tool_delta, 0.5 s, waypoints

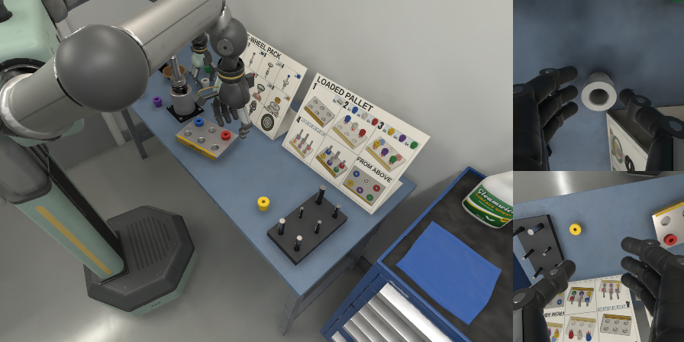R -56 538 579, 0 100 -1, -58 1 81, 50, tips 0 -35 145, 23 33 146, 0 33 147, -23 33 146. L -241 829 1199, -1 100 0, 87 1 50, 45, tips 0 32 145, 23 -31 147, 0 -31 147, -23 -31 147. Base. Camera 1667, 0 78 62, 100 0 0

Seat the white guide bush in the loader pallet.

R500500500500500500499t500500500i500500500m500500500r500500500 L500500500500500500474t500491500i500510500m500510500r500510500 B500500500
